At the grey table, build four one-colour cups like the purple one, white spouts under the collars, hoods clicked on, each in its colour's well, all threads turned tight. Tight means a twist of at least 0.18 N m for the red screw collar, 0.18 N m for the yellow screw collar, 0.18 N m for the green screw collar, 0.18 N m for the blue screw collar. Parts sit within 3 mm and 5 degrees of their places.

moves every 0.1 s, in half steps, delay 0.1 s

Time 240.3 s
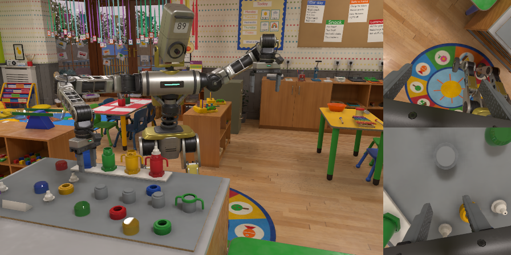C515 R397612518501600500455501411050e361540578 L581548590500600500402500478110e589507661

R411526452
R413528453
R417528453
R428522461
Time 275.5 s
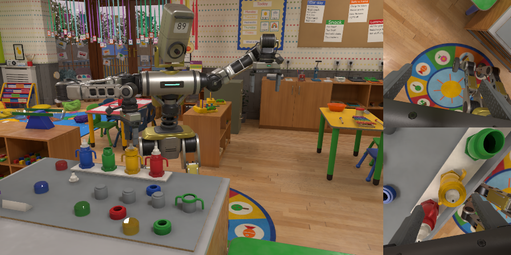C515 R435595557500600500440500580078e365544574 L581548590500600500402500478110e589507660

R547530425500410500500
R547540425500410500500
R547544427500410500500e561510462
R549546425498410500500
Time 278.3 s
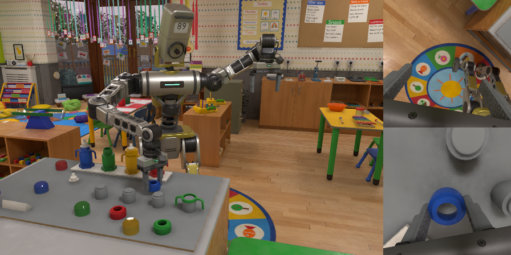C515 R462627517500600500429500430053e403558556 L581548590500600500402500478110e589507660

R449430536500456500500
R433450547502440500500
R424468554502432500500
R421478557502428500500
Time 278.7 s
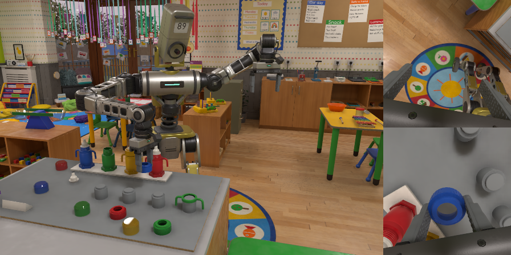C515 R451611524500600499454499411053e388551559 L581548590500600500402500478110e589507660

R419482559502426500500
R417482559502426500500
R417482557502426500500
R419482557502426500500
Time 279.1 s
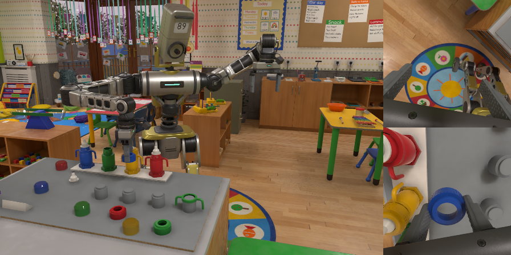C515 R433607537500600499508499400053e369548570 L581548590500600500402500478110e589507660

R419482557502428500500
R419480557500428502500
R419480557500426502500
R419480557502426500500
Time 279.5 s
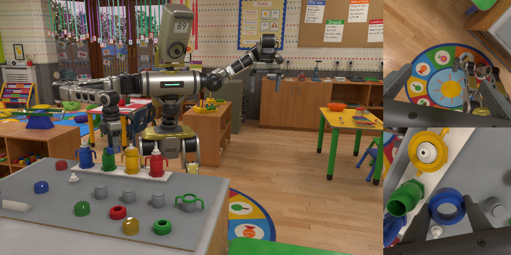C515 R415602549500600499560499420053e354546587 L581548590500600500402500478110e589507660

R419480557502426500500
R419482557500426500500
R419480557500426500500e474496613
R419482557502428502500e485502613
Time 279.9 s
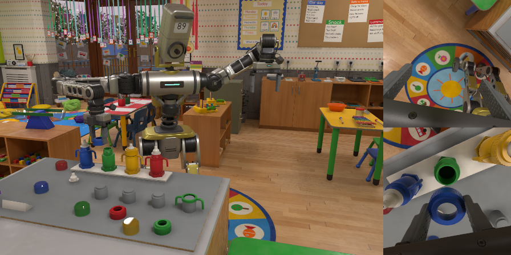C515 R397598562501600499594499465053e344544611 L581548590500600500402500478110e589507660

R421488556502430502500e494504608
R430496551502434500500e501504598
R456520533500458500500e504500562
R482540513500482502500e502498525
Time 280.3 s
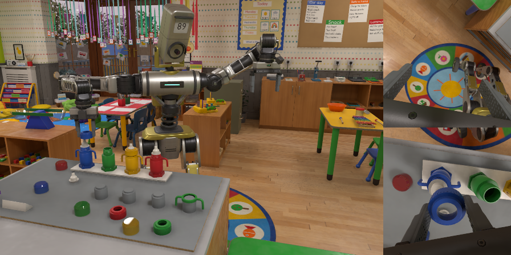C515 R380595574501600500599499516053e342544635 L581547590500600500402500478110e589507660

R493530503e499498504
R498510500500498500500
hold
hold
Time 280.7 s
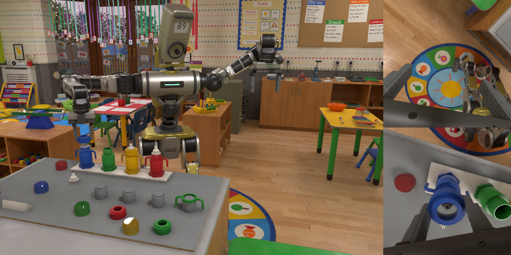C515 R377601575500600500597500525053e343544639 L581548590500600500402500478110e589507660

hold
hold
hold
R500498498
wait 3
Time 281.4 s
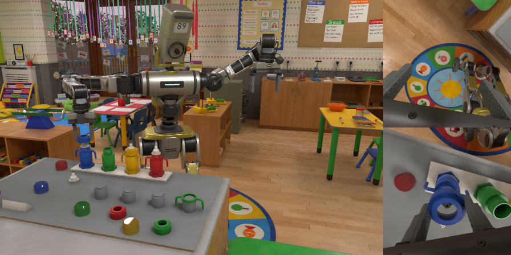C515 R377601575500600500597500525053e343544638 L581548590500600500402500478110e589507660

R502518500
R502534500
R500536502
R500530502
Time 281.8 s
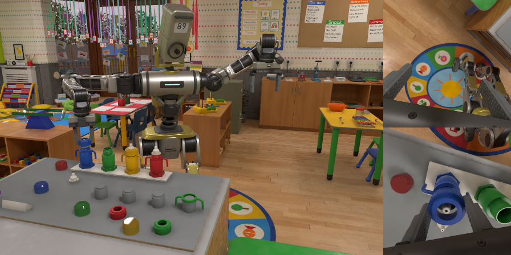C515 R378605575500600500597500525053e343543638 L581548590500600500402500478110e589507660

R500518500
hold
hold
R500500500500546500500e500504498
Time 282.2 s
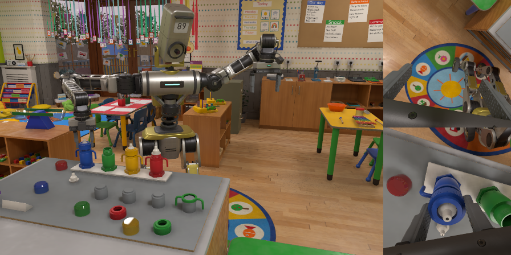C515 R378609575500600500597500525053e343543638 L581548590500600500402500478110e589507660

R500500500500592500500
R500500502500606500500e498506502
R500500502500606500500
R500502502500606498500
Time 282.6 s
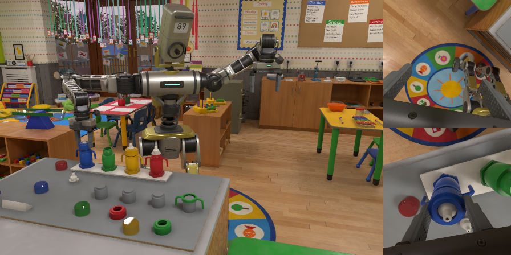C515 R378609575500600499592500461053e343544638 L581548590500600500402500478110e589507660

R500502502500608498500e498504500
R502500500502608500500
R502500500502606500500e498504498
R502502502500606498500
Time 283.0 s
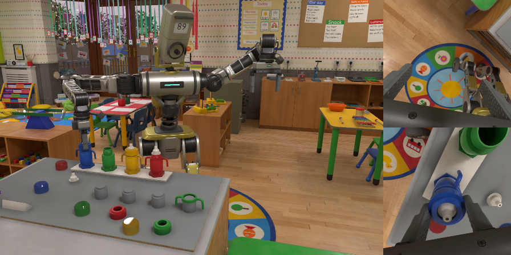C515 R378609575499600500535500406053e343544638 L580548590500600500402500478110e589507660

R502502502500608498500e501508504 Le502500500
R502500500500608498500
R502502500500608498500
R502502500500608498500e502506498
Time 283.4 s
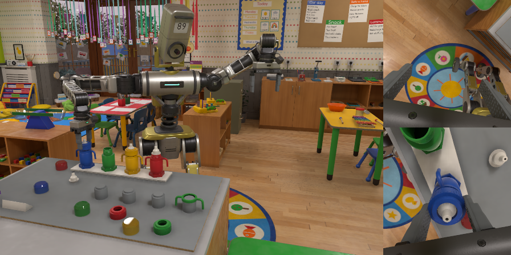C515 R377609575500600500456500410053e343545638 L580547590500600500402500478110e589507660

R502500500500606498500
R502500500500606498500
R502502500500608498500e500504502
R502500498500608500500
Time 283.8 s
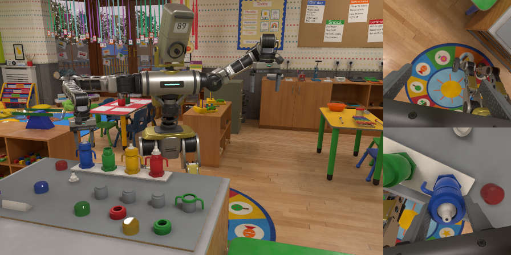C515 R378609575500600500404500471053e343545638 L581548590500600500402500478110e589507660

R502500498500608500500e500508500
R502502498500608498500
R500502500498608498500
R500500500498606500500e501504504
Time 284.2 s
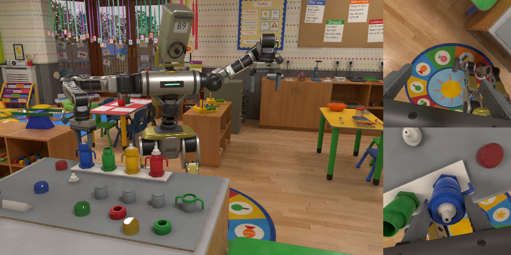C515 R378609575500600500414500550053e343546637 L581548590500600500402500478110e589507660

R500500498500606500500
R500500498500608500500e500508498
R500500500500608500500
R500500500498608500500
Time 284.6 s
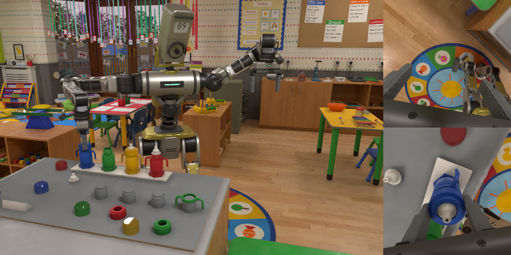C515 R378609575500600500478499597053e343547638 L581548590500600500402500478110e589507660

R500502500498608500500e501506504
R500500500500606500500
R500500500500598500500
R500500500500562500500
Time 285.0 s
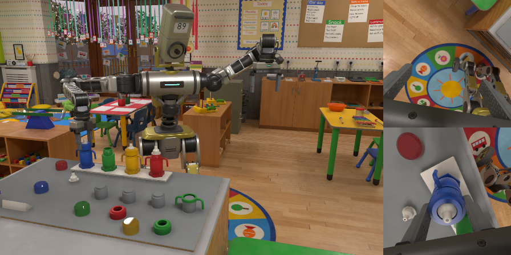C515 R378609575500600500555500584053e343548638 L581548590500600500402500478110e589507660

R500500500500522500513
hold
hold
hold
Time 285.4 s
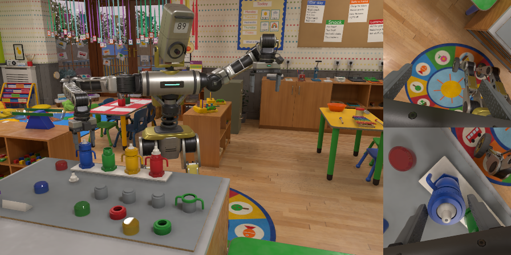C515 R378609575500600500569500572066e343548638 L581548590500600500402500478110e589507660

R500500500500492500500e500506502
R500500500500454500500e500504502
R500500500500414500500
R500500500500396500500e500496500
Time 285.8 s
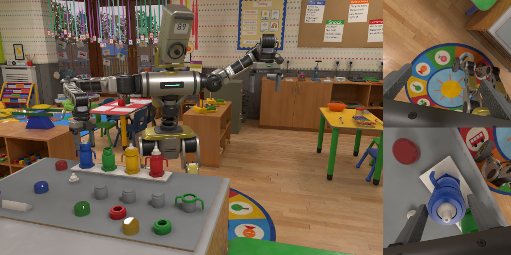C515 R378609575500600500550500587066e343548638 L580548590500600500402500478110e589508660

R500500500500390500500
R500500500500390500500e500496500
R500500500500390500500
R500500500500392500500e500498500
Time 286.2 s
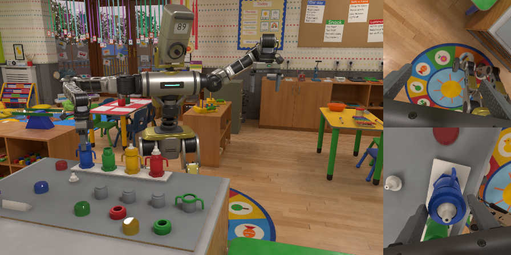C515 R378609575500600500470500595066e343547638 L581547590500600500402500478110e589508660

R500500500500392500500
R500500500500390500500e500500502
R500502500500390500500
R500502500500392502500
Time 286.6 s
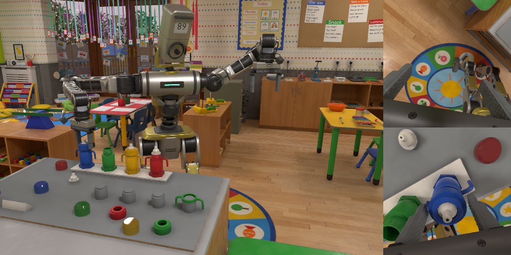C515 R378609575500600500409500542066e343547638 L581548590500600500402500478110e589507660

R500500500500392502500e500500500
R500498500500390500500
R500500500500390498500
R500500500500392500500e500496502
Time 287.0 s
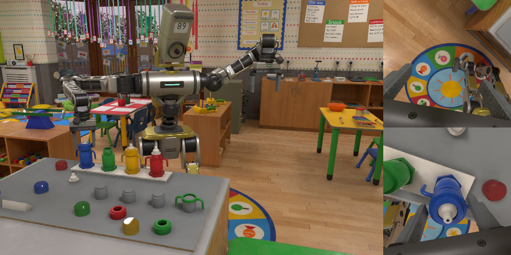C515 R378609575500600500408500461066e343546638 L581548590500600500402500478110e589507660

R500500500500392500500
R500500500500390500500e500498502
R500500500500390500500
R500500500500392500500e502500498
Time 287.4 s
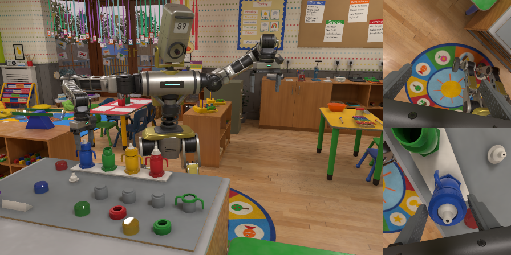C515 R378609575500600500467500406066e343545638 L581548590500600500402500478110e589507660

R500500500500392500500
R500500500500390500500
R500500502500390500500e500498500
R500500500500390500500
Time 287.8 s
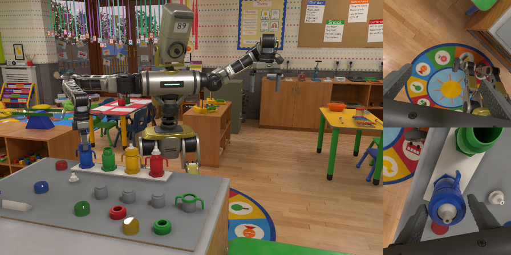C515 R378609575500600500548500412066e343544637 L581548590500600500402500478110e589507660

R500500500500392500500e498500498
R500500500500392500500
R500500500500390500500e498500500
R500500500500390500500
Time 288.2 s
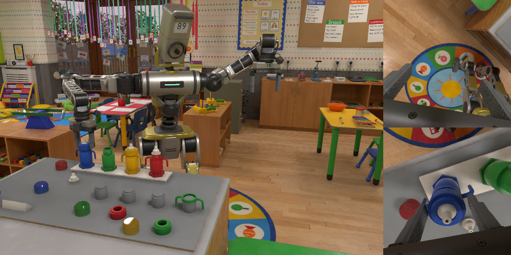C515 R378609575500600500597500476066e343543638 L581548590500600500402500478110e589507660

R500500500500398500500
R500500500500438500500
R500500500500478500500
hold
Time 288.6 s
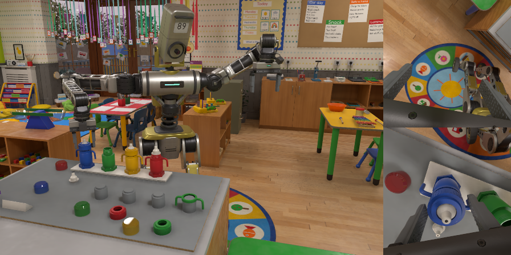C515 R378609575500600500594500534066e343543637 L581548590500600500402500478110e589507660

R500500500500500500483
hold
R500500500
hold
R500500500500502500495
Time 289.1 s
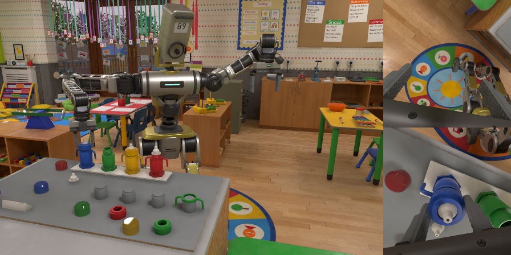C515 R378609575500600500594500535053e343543637 L581548590500600500402500478110e589507660

hold
hold
R500500500500546500500e500508500
R500500500500592500500
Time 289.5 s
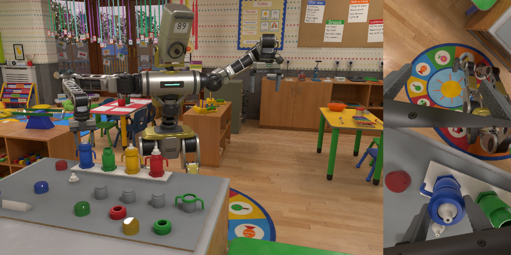C515 R378609575500600500595500530053e343543637 L581548590500600500402500478110e589507660

R500500500500608500500
R500500500500608500500e498504500
R500500500500608500500
R500500500500610500500e498504500
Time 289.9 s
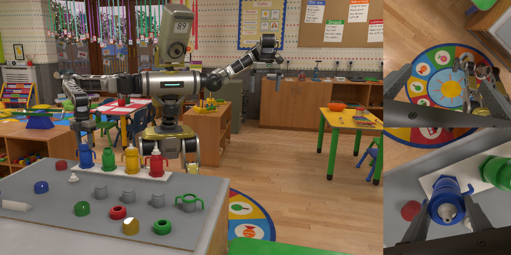C515 R378609575500600500587500451053e343544638 L581547590500600500402500478110e589507660

R500500500500610500500
R500500502500608500500e498504500
R500500502500608500500
R500500502502610498500e500508500 Le500498500
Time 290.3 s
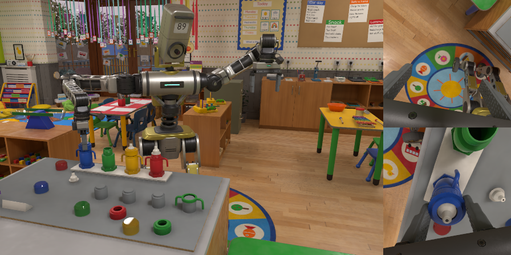C515 R378609575500600499523499403053e343544638 L581548590500600500402500478110e589507660

R500500500502610498500
R502500502502610500500
R502500502500610500500e502506500
R502500502500608498500
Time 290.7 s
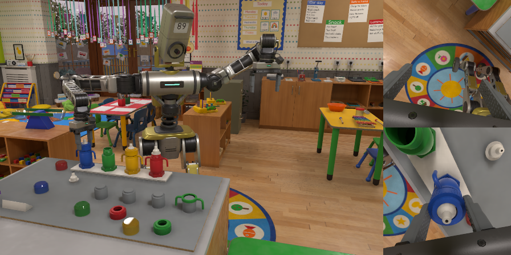C515 R378609575499600499443499418053e343545638 L581548590500600500402500478110e589507660

R502500500500608498500
R502502500500610498500e500504500
R502500500500610498500
R502500500500610498500e500506502
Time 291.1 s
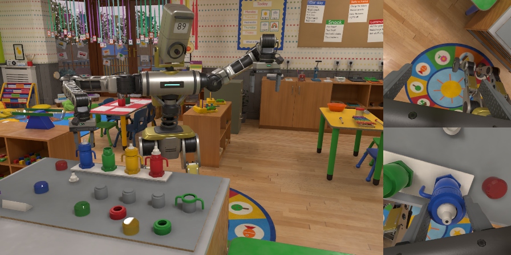C515 R377610575499600500401499487053e343546638 L581548590500600500402500478110e589507660

R502500500500608498500
R502500500500608498500e502506498
R502500500500610498500
R502500498498610498500e502506500
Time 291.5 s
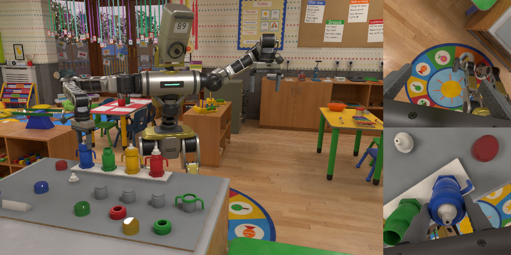C515 R378610575499600500423499564053e343547638 L581547590500600500402500478110e589507660

R502500498498610498500
R500500498498608498500
R500500498498608500500e499506504
R500500498500610500500
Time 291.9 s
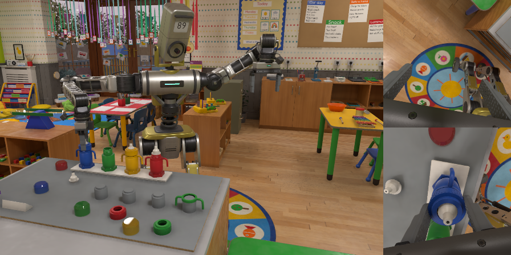C515 R378610575500600500496500600053e343547638 L581548590500600500402500478110e589507660

R500500498500610500500e500508502
R500500500498602500500
R500500500498564500500
R500500500500522500513
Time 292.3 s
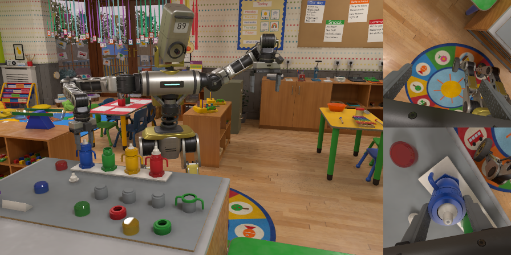C515 R378610575500600500566500575053e343548638 L581547590500600500402500478110e589507660

hold
hold
hold
R500500500500492500500
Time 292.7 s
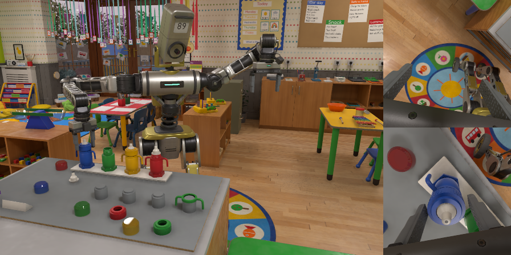C515 R378610575500600500569500572066e343548638 L581548590500600500402500478110e589507660

R500500500500458500500
R500500500500420500500e500502502
R500500500500402500500
R500500500500400500500
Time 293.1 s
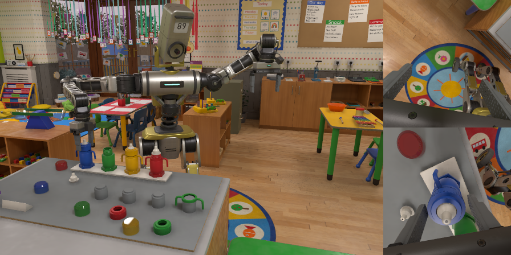C515 R378610575500600500534500594066e343548638 L581548590500600500402500478110e589507660

R500500500500400500500e500498500
R500500500500400500500
R500500500500400500500
R500500500500400500500e500496500
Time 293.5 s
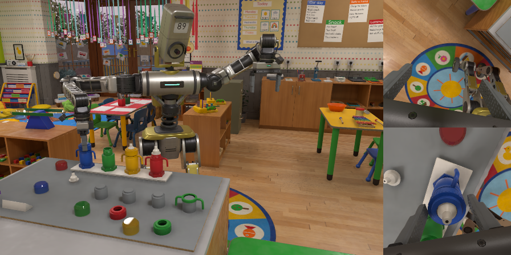C515 R378610575500600500460500592066e343547638 L581548590500600500402500478110e589507660

R500500500500400500500
R500500500500406500500e500500502
R500500500500442500500
R500500500500480500500
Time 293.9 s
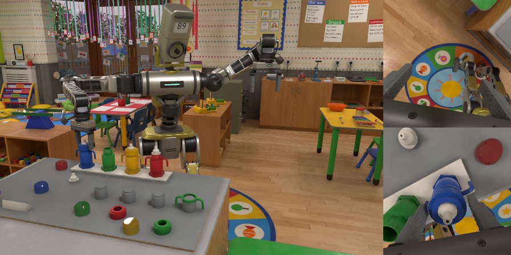C515 R378610575500600500410500544066e343547638 L581548590500600500402500478110e589507660

hold
R500500500500500500483
hold
hold
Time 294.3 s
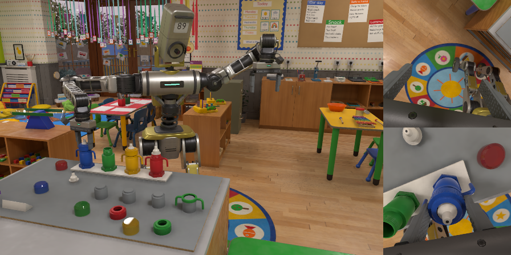C515 R378610575500600500408500540054e343547638 L581548590500600500402500478110e589507660

hold
R500500500500508500494
R500500500500540500500
R500500500500574500500
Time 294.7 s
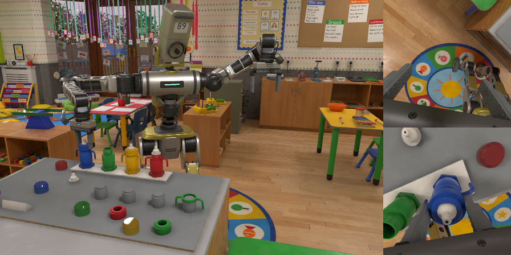C515 R378610575500600500411500546054e343547638 L581548590500600500402500478110e589507660

R500500500500590500500e499504504
R500500500500592500500
R500500500500592500500e500506502
R500500500500588500500
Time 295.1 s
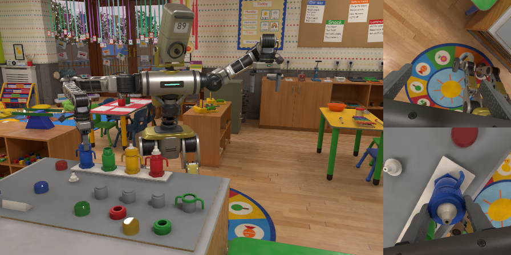C515 R378610575500600500459500591054e343547638 L581548590500600500402500478110e589507660

R500500500500566500500
R500500500500544500500
R500500502502534500500e500506500
R500500502502530500500
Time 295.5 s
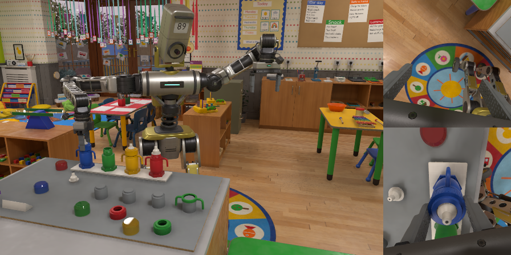C515 R378610575500600499504501600054e343547638 L581548590500600500402500478110e589507660

R500500502500520498500
R500500500500500500500
hold
hold
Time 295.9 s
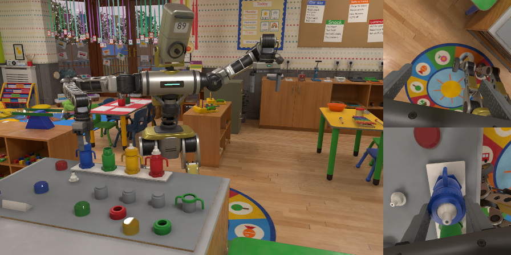C515 R378610575500600499511501599054e343548638 L581548590500600500402500478110e589507660

hold
hold
R500500500500500500524
hold
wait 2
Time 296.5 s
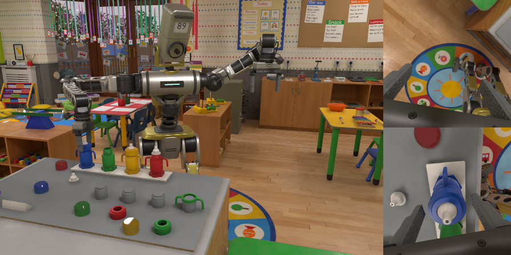C515 R378610575500600499511501599078e343548638 L581548590500600500402500478110e589507660

hold
R500480500
R500448500
R509430485502492502500
R523432463502482502500
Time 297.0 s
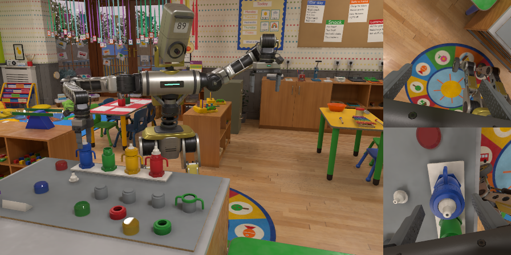C515 R378605575500600499511501599078e343548639 L581548590500600500402500478110e589507660

R535460439501472504500
R544496422501464506500
R549520415499462508500
R550528411499460508500
